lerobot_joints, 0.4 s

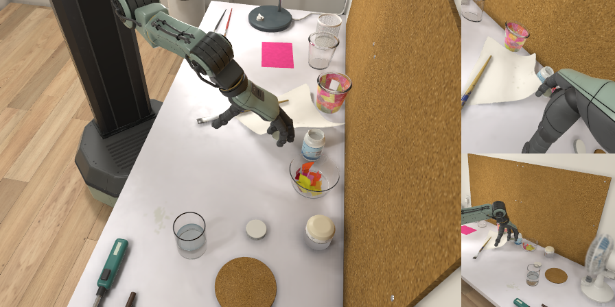R joints -3 35 69 25 -86 -50, 714 121 96, -9 -8 -99, 56 82 -12, 115, tips 17 -37 136, 28 103 150, 3 152 145, -16 124 145. Torso joints 641. Camera 1231 -294 786, -53 36 -77, 55 83 1
{"j1.pos": -2.7, "j2.pos": 34.5, "j3.pos": 69.4, "j4.pos": 24.5, "j5.pos": -85.9, "j6.pos": -49.9, "grip.pos": 100, "thumb_x.pos": 17.2, "thumb_y.pos": -36.9, "thumb_z.pos": 135.9, "index_x.pos": 28.0, "index_y.pos": 103.0, "index_z.pos": 150.2, "middle_x.pos": 3.0, "middle_y.pos": 152.2, "middle_z.pos": 145.3, "ring_x.pos": -16.0, "ring_y.pos": 124.5, "ring_z.pos": 145.4, "t1.pos": 641.3}

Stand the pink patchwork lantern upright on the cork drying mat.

{"j1.pos": -8.6, "j2.pos": 36.8, "j3.pos": 73.3, "j4.pos": 23.5, "j5.pos": -91.9, "j6.pos": -48.4, "grip.pos": 100, "thumb_x.pos": 17.6, "thumb_y.pos": -37.1, "thumb_z.pos": 136.5, "index_x.pos": 25.0, "index_y.pos": 109.0, "index_z.pos": 149.2, "middle_x.pos": 4.7, "middle_y.pos": 147.0, "middle_z.pos": 147.7, "ring_x.pos": -16.0, "ring_y.pos": 125.5, "ring_z.pos": 145.4, "t1.pos": 641.2}
